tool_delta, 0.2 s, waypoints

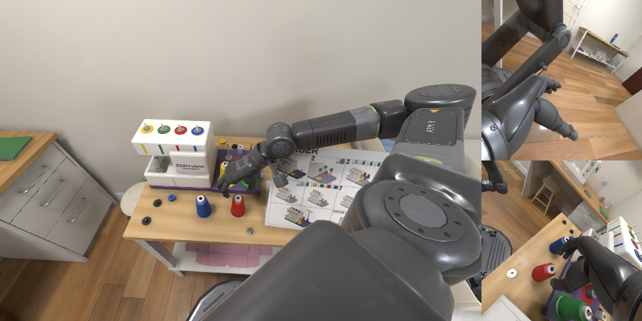R -3 518 315, 0 100 0, -99 0 -11, 54, tips 14 12 124, 24 81 125, 6 81 125, -10 40 66, -21 39 60. L -219 879 -344, 12 47 -88, -99 3 -12, 96, tips 15 12 123, 21 -106 124, 4 -106 125, -13 -107 122, -28 -104 102. Base. Head -37 49. Camera 1419, 1 76 65, 100 -1 0

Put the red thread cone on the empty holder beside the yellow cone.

R501500513500500504501t500500500i500500500m500500500r500500500l500500500 L500500500 B500500500
